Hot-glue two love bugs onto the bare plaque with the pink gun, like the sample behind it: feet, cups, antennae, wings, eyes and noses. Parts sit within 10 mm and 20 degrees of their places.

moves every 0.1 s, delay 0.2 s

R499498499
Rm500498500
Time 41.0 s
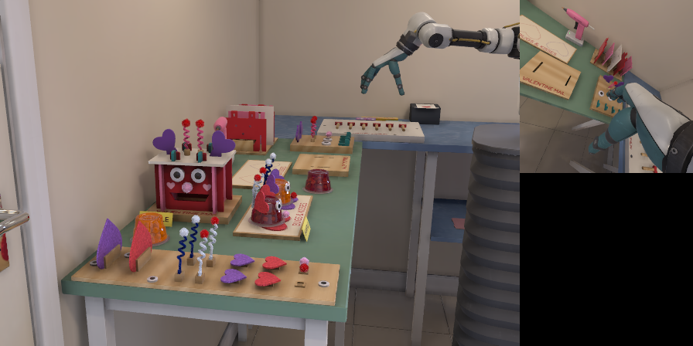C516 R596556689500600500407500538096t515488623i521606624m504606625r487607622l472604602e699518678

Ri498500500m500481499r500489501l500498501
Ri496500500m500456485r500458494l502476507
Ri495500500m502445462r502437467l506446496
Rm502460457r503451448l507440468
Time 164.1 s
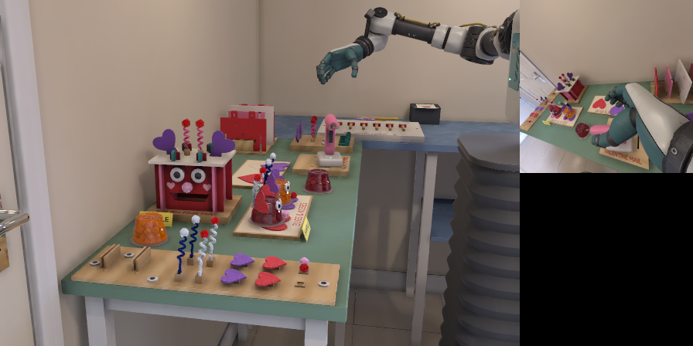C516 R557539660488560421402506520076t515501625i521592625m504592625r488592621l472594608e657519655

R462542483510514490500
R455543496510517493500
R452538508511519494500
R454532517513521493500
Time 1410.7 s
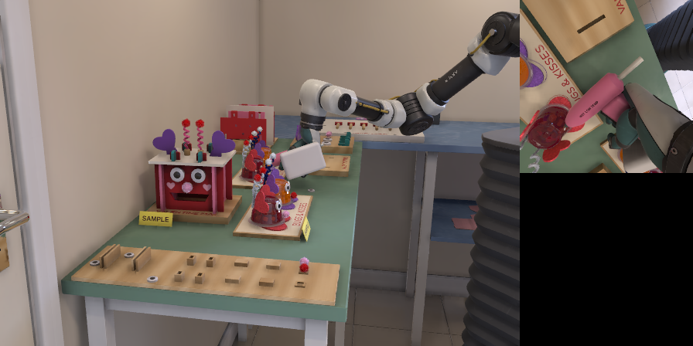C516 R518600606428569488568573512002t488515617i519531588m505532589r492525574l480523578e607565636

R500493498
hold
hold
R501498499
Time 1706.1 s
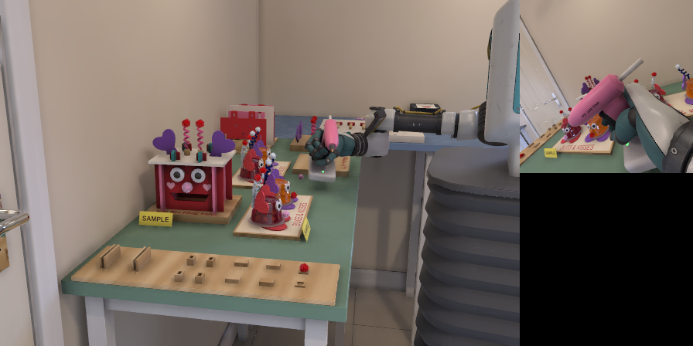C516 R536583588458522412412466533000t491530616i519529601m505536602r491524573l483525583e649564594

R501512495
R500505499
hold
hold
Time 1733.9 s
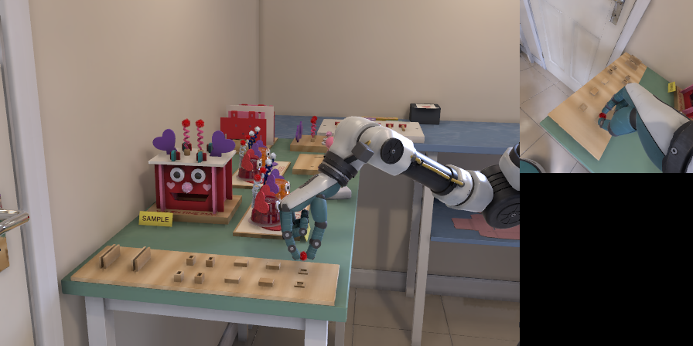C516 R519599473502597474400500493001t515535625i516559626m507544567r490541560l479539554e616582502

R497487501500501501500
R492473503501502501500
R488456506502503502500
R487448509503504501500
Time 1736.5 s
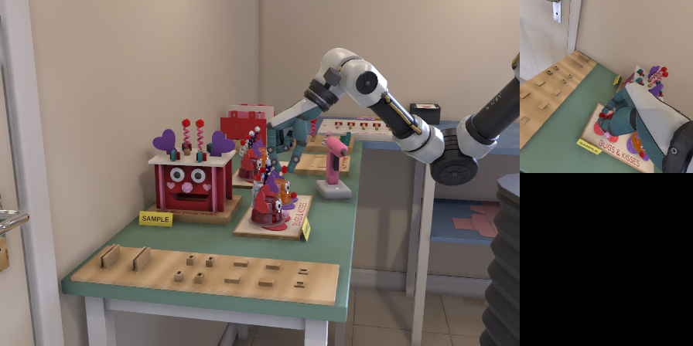C516 R513572520496598480401499513001t517535625i516559626m507545566r490542559l479541554e603572540

B502442473
B502441473
B502441473
B502443474
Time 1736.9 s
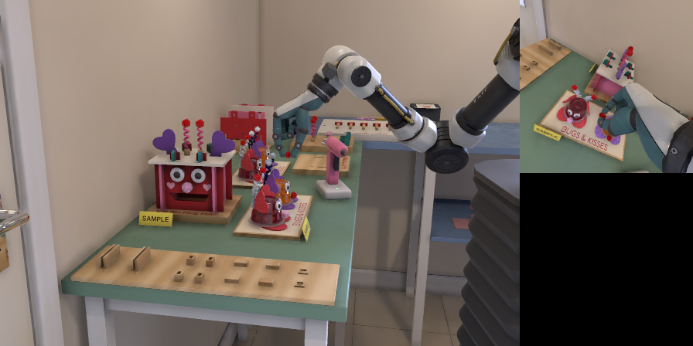C516 R516572552495598480402499520001t517535625i516559626m507545566r490542559l479541554e608572565

B502445474
B502447475
B502450477
R500498498 B502453479
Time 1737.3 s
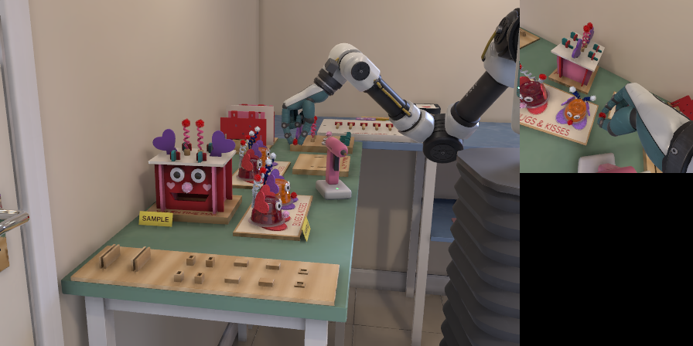C516 R524572588493598481404499529001t517535625i516559626m507545566r490542559l479541554e617572596

B501459481
B501464483
B501469485
B502474488
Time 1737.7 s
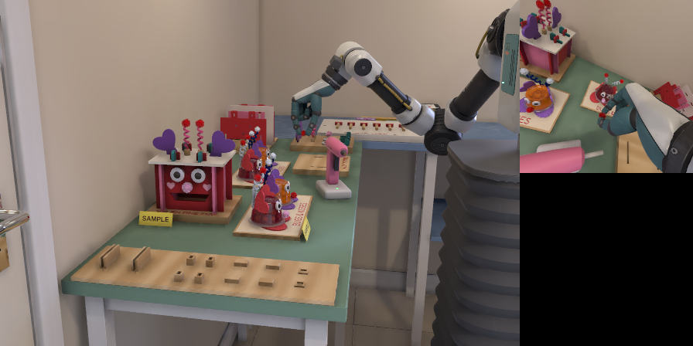C516 R530572614492598481406499534001t517535625i516559626m507545566r490542559l479541554e623573614

Rt499505498 B501480491
B501486494
B500493497
hold
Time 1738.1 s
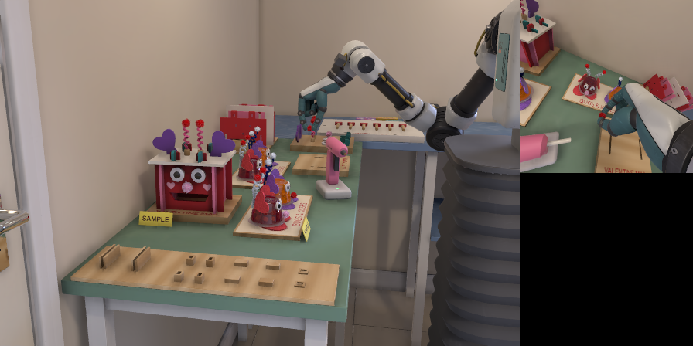C516 R534572626491598482407499537001t517535625i516559626m507545566r490542559l479541554e626573622

hold
hold
hold
hold
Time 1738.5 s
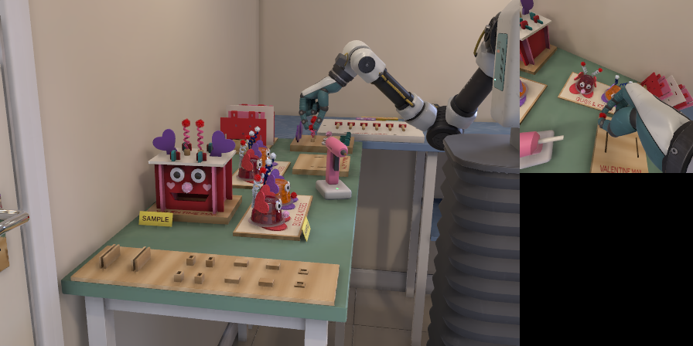C516 R535572628491598482407499538001t516535624i516559626m507545566r490542559l479541554e627573624

hold
hold
hold
R500500498
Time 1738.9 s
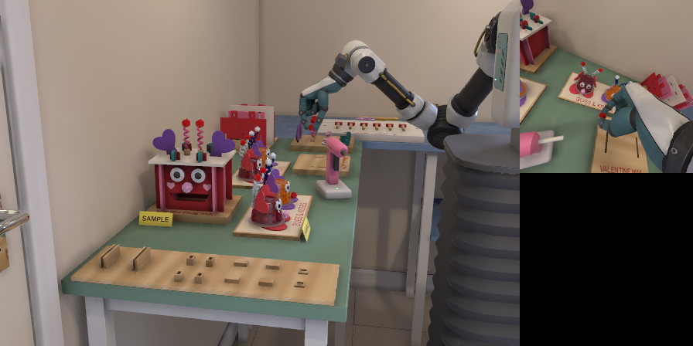C516 R535572628491598482407499538001t516535624i516559626m507545566r490542559l479541554e627572624

R500511497499501500500
R499525496498502500500
R498541494497503500500
R498550494497504501500
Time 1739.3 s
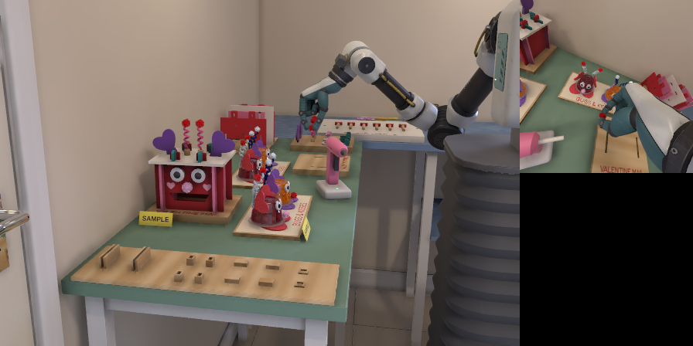C516 R535573628491598482407499538001t516535624i516559626m507545566r490542559l479541554e628573624

R498554493497504501500
R499552494498504501500
R499542496
R500533497
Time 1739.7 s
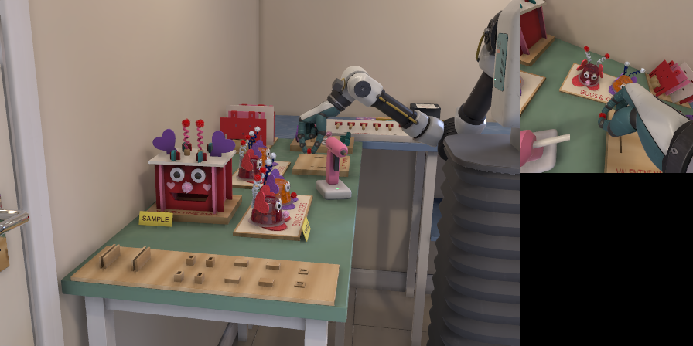C516 R534593625489597477409500542001t516535624i516559626m507545566r490542559l479541554e633582612

R500520499500501500500
R500513499t501505499
hold
hold
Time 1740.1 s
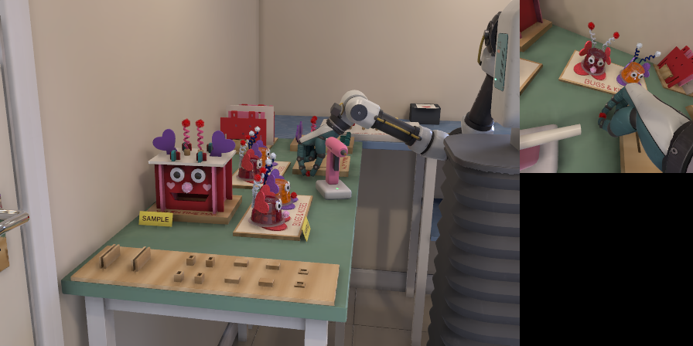C516 R534605625489597477410500544002t516535624i516559626m507545566r490542559l479541554e635585607

hold
Rt501504499i500496499
Rt500501500i500499500
Rt500499500i500501500
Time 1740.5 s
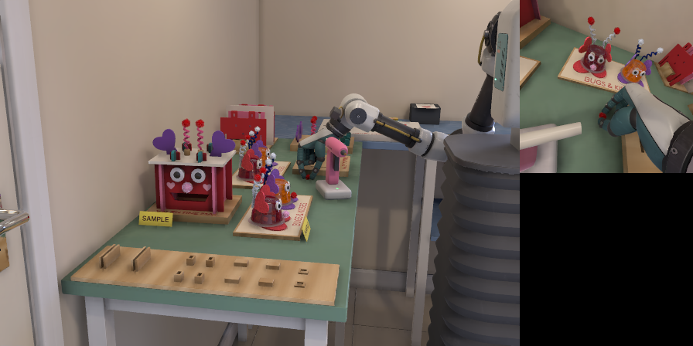C516 R534606625489597477410500544002t516535624i516559625m507545566r490542559l479541554e635585607

Rt500497500i500503500
Rt500495500i500505500
Rt499492500i499508500m500500502r500500502l500499502
Rt499494500i499505500m499501503r500500503l500499504
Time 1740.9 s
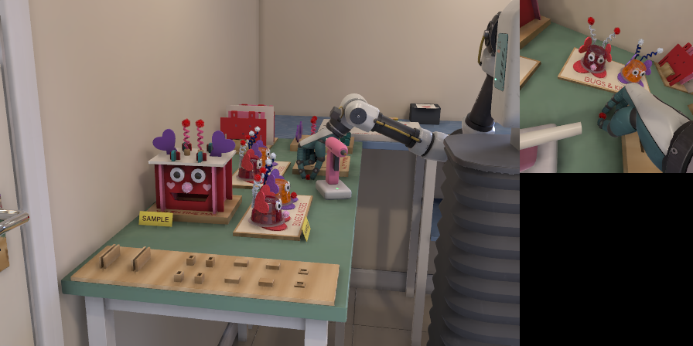C516 R534606625489597477410500544004t516533625i516560626m507545566r490542559l479541554e635585607

Rm499501504r500500504l500499504
Rm500500502l500499503
Rm500500502r500500502l500500502
R500498499m500500502r499500502
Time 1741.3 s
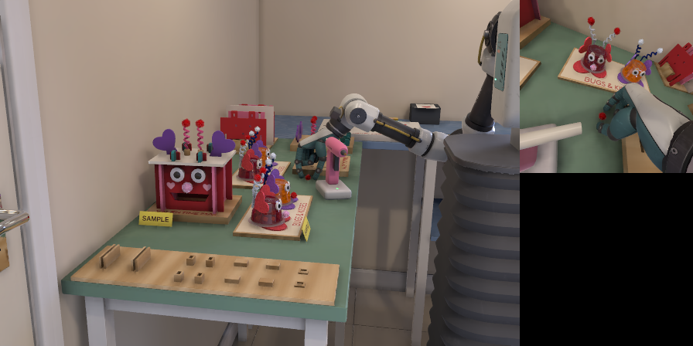C516 R534606625489597477410500544015t515526625i515567626m506545569r490542562l478540557e635585607

R500491498m500500502l501500501
R500483498m500500502r500499501
R500474499r500499501
R500471499m500499501
R500474499m500499501
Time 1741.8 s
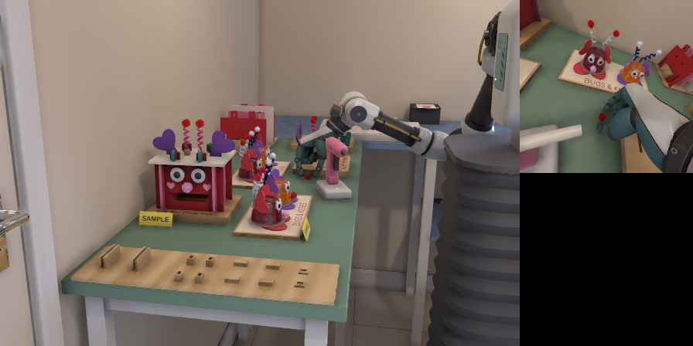C516 R534603625489597477410500544015t515526625i515567626m506545572r490541565l479539559e634584608

R500481498
R500488499m500500501
Rm500500501
hold
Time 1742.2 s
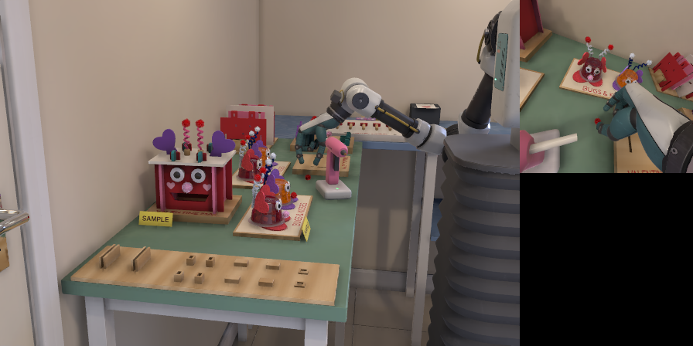C516 R534594625489597477410500545015t515526625i515567626m506544573r490541565l479539560e632582611

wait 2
Rt500496501i500506501m500500504r500499502
Rt500485502i500518502m499502520r500497512l500499504
Rt500472501i503528501m497522542r498512541l500500526
Rt500468498i506530497m496555544r496544553l497524546
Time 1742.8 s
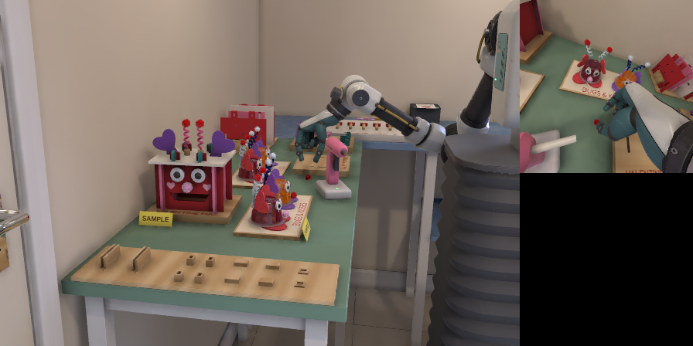C516 R534594625489597477410500544016t515525625i515569626m506544575r490540566l479539560e632582611

Rt500477496i505520496m499553527r498568538l492559538
Rm501537508r500546515l493560516
Rm501517500r501522500l497536497
Ri501503499r500509498l500513495
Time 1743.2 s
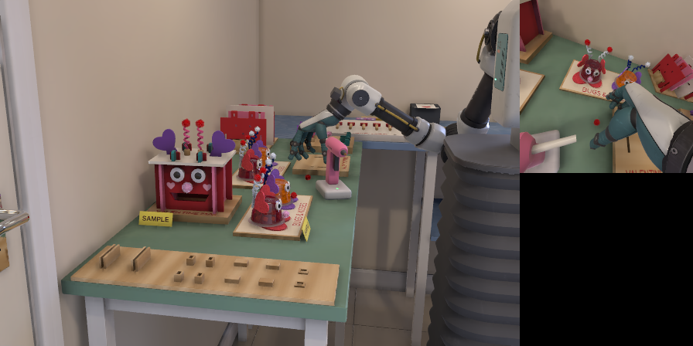C516 R534594625489597477410500544093t515490624i520602625m503595626r487592624l474579609e632582611

Rl500506497
Rr500505499l500503499
Rl500503499
hold
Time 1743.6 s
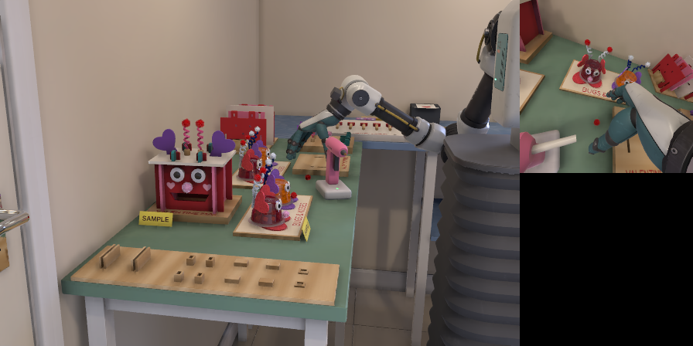C516 R534594625489597477410500544096t515488623i521604625m504606625r487605622l472602603e632582611

hold
R503498495493498503500
R507497491485496506500
R512495487476495509500
R515493483470496511500
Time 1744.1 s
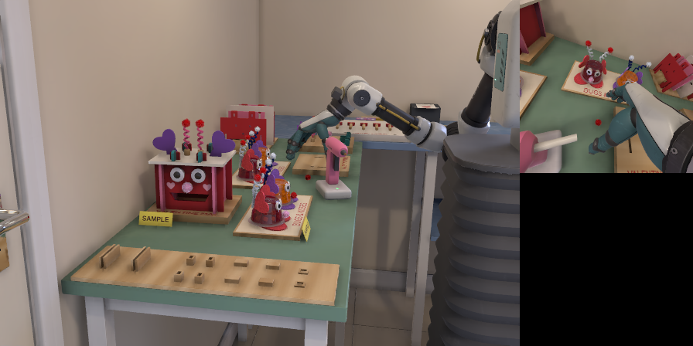C516 R534594624487595472410501543096t515488623i521604625m504606625r487607622l472604602e634582612

R516493480467495513500
R514493480467494513500
R512494482470494512500
R510495485474495510500
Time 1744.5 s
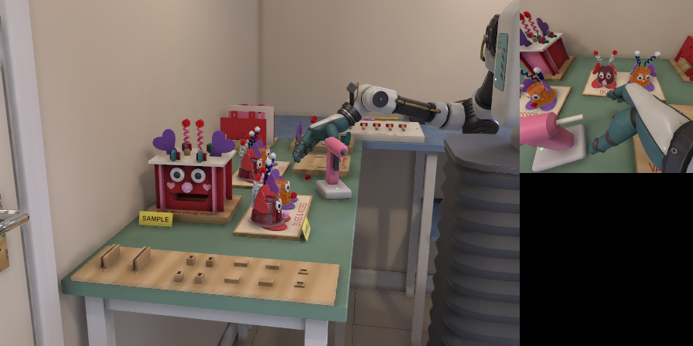C516 R539592616478576438407503536096t515488623i521604625m504606625r487607622l472604602e651567631

R509497487477496509500
R508498487478497508500
R509497485477497508500
R509497482475496508500
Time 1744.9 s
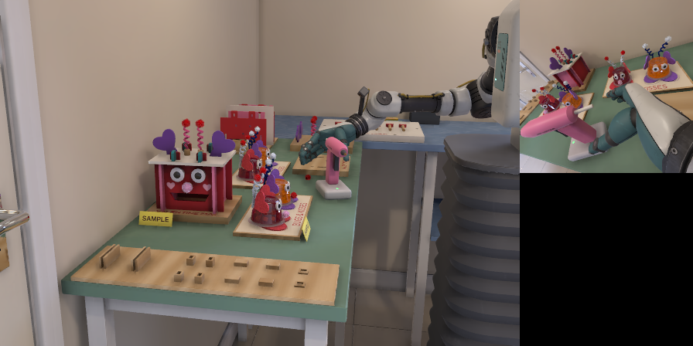C516 R543590610475548416404501529096t515488623i521604625m504606625r487607622l472604602e658554640

R509495482475495509500
R506495486479496508500
R504495491486497507500
R502497495
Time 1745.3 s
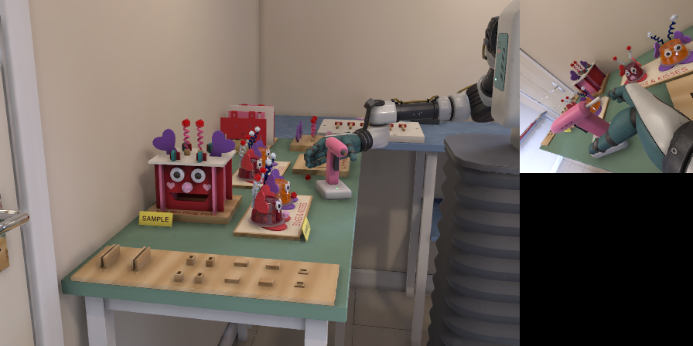C516 R547587604476514404403499524096t515488623i521604625m504606625r487607622l472604602e658558637

hold
R500499498500500500500
R500499499
hold
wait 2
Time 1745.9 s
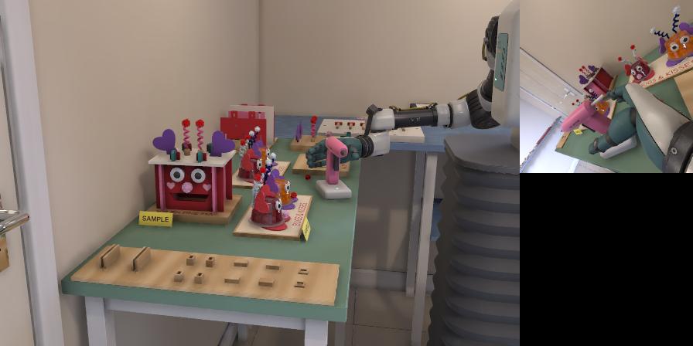C516 R547587603477507403403497523096t515488623i521604625m504606625r487607622l472604602e657560636

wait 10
R497502486t500510502i500492501m500492500r500491500l500494503
R495505472i500488501m500488500r500488500l500491505
R492506462m500488500r500488500
R492505461500501499500t500505500m500495500r500495500l500495503
R491503463m500497500r500497500
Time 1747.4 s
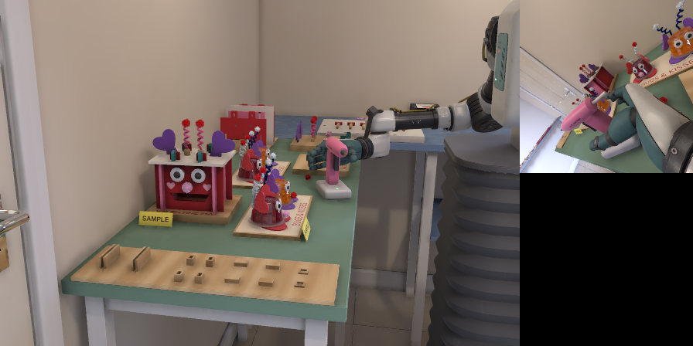C516 R547588598477507403403497523087t515495624i521596627m504599625r488599622l472599605e657564633

R493501468t500503500r500499500
R494500476t500505501i500497500m500497500
R496500484t500499500i500501500m500500499
R497499491t500507500i500498500m500498500
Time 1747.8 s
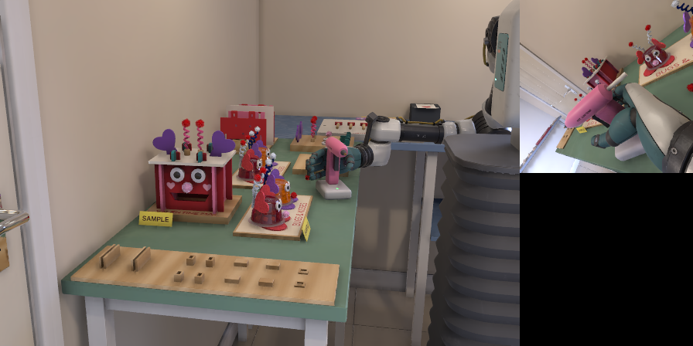C516 R543590584477507403403498523077t515501625i521592626m504593625r488593622l472594607e658576619

Rt500513500i500494500m500497500
Rt501516500i500492500m500496500
R500499499t500493499i500503499m500502500l501499500
Rl501500500
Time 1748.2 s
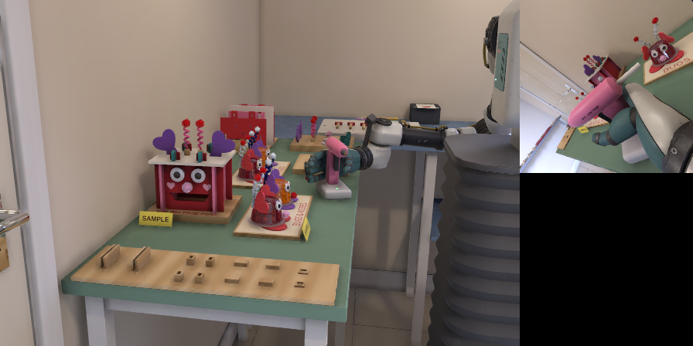C516 R543590581476507403403498523067t515508625i521589626m504590625r488593622l472594607e657578616

Ri500506500
hold
R500500499t500499500
Rl499500500
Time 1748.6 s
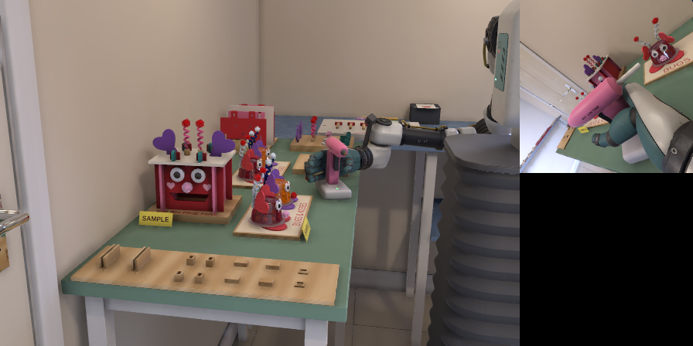C516 R543590581477507403403498523074t515502624i521592625m504592625r488593622l473594607e657578616

hold
hold
Rt501505500i500493500m500493500r500493500l500495502
Ri500482500m500487501r499484500l497490503
Ri502492502m498492503r496489502l497483504
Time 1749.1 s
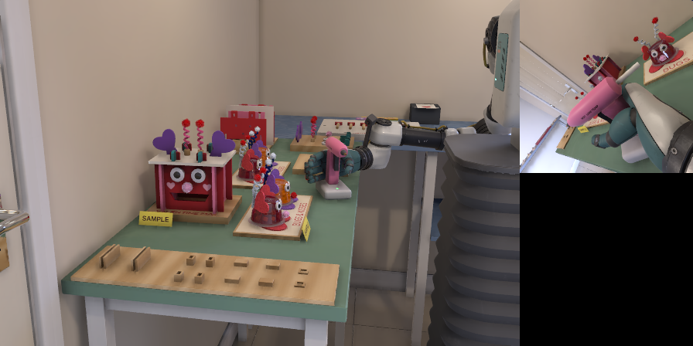C516 R543590581477507403403498523076t515501624i521592626m504592625r488593622l472594607e657578616

Ri502492502m499492503r498483498l498483503
Ri501492501m499491502r500483497l500483501
Ri500490500m500488500r502483496l501484500
Ri499489500m501488499r502484494l502484498
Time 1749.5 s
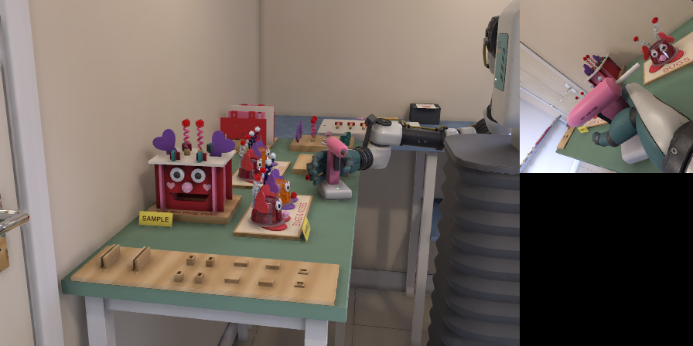C516 R543590581477507403403498523060t516506624i523580627m503581628r485577622l469577612e657578616

Ri499490499m501487498r502485493l504485497
Ri499489499m501487498r502486492l506486496
Ri499488498m501489498r502487491l508488495
Rr502488490l507488494
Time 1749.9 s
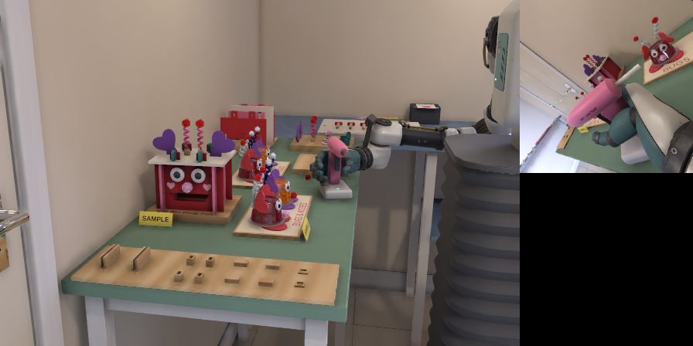C516 R543590581477507403403498523043t516506624i522564627m504563627r488552614l472554610e657578616

Rm500497499r502489489l506488493
Rr502490489l505488492
Rt502513500i500494497m501488492r501491489l501500498
Ri500493497m501487492r501492488l503496495
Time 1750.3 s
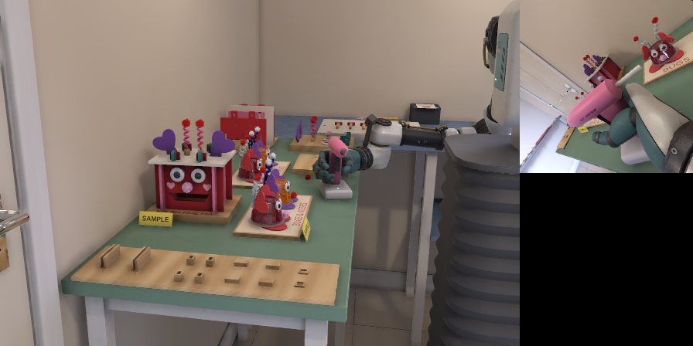C516 R543590581477507403403498523033t516506624i521555626m504555626r490538602l479540603e657578616

Rt502517499i500494496m500489492r501493487l505494493
Rt501514500i499495497m500494494r501494488l504493492
Rt500509501i499496497m500497495r500497490l504494492
R500499499500500500500t499506501i499496496m500498495r500499492l503495492
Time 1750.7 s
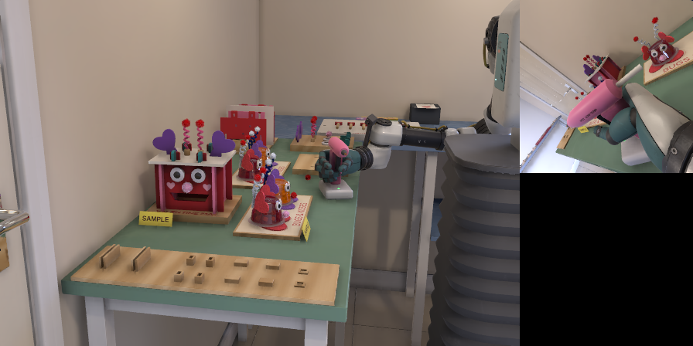C516 R543590581476507403403498523011t518519624i521548622m505542617r491527587l481533597e657578616

Rt497498501i500497497m500498495r500501494l503495492
Rt495489501i500497497m500498495r500501494l503496492
Rt495480500i500496496m500498495r500501494l503497493
Rt495477498i500497496m500499495r499501494l503498494
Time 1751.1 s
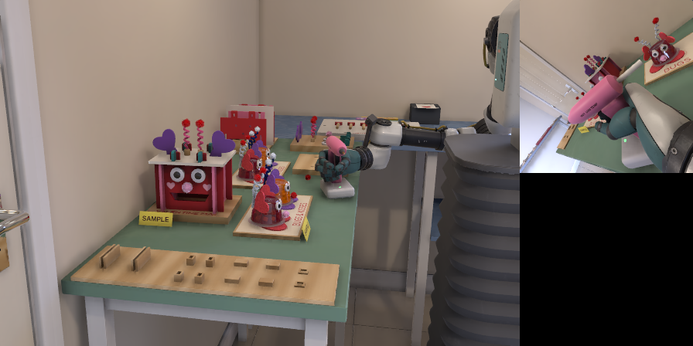C516 R543590581477507403403497523001t517524626i520542617m505538609r492525577l482527588e657578616

hold
Rt502515498i500498496m500500498r499502496l502502497
Rt503519499i500497495l502503498
R500497499i500497495l502503498
